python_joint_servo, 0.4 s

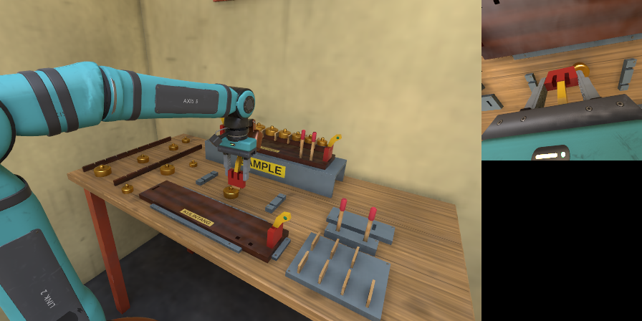R joints -19 -11 112 -1 79 -9, 514 154 113, 0 -1 -100, -47 88 -1, 55. Base. Camera 147 -459 479, 48 78 -41, 85 -52 1
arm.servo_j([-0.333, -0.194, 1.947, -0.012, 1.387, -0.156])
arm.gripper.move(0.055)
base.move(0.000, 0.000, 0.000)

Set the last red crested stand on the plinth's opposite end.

arm.servo_j([-0.586, -0.263, 2.006, -0.004, 1.397, -0.530])
arm.gripper.move(0.045)
